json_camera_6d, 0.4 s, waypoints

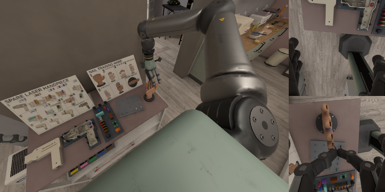R 41 -132 704, 9 70 71, 55 56 -62, 0, tips 0 -8 144, 23 78 145, 0 6 146, -23 77 145. L -491 182 306, 0 60 80, 82 -46 34, 126, tips 0 76 145, 23 -74 147, 0 -74 147, -23 -74 147. Base. Head -35 53. Camera 746, 0 -60 -80
{"right": {"position": [0.041, -0.132, 0.704], "rotation": [0.831, -0.446, 0.332, 0.549, 0.562, -0.619], "gripper": 0.000, "thumb": [0.000, -0.008, 0.144], "index": [0.023, 0.078, 0.145], "middle": [0.000, 0.006, 0.146], "ring": [-0.023, 0.077, 0.145]}, "left": {"position": [-0.491, 0.182, 0.306], "rotation": [-0.572, -0.657, 0.492, 0.820, -0.457, 0.343], "gripper": 0.126, "thumb": [0.000, 0.076, 0.145], "index": [0.023, -0.074, 0.147], "middle": [0.000, -0.074, 0.147], "ring": [-0.023, -0.074, 0.147]}, "base": [0.000, 0.000, 0.000], "head": [-0.609, 0.926]}

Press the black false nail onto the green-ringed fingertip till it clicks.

{"right": {"position": [0.040, -0.127, 0.712], "rotation": [0.826, -0.452, 0.337, 0.556, 0.558, -0.615], "gripper": 0.000, "thumb": [0.000, 0.003, 0.139], "index": [0.023, 0.078, 0.145], "middle": [0.000, -0.011, 0.137], "ring": [-0.023, 0.078, 0.145]}, "left": {"position": [-0.491, 0.182, 0.306], "rotation": [-0.572, -0.657, 0.491, 0.820, -0.457, 0.343], "gripper": 0.126, "thumb": [0.000, 0.076, 0.145], "index": [0.023, -0.074, 0.147], "middle": [0.000, -0.074, 0.147], "ring": [-0.023, -0.074, 0.147]}, "base": [0.000, 0.000, 0.000], "head": [-0.608, 0.926]}
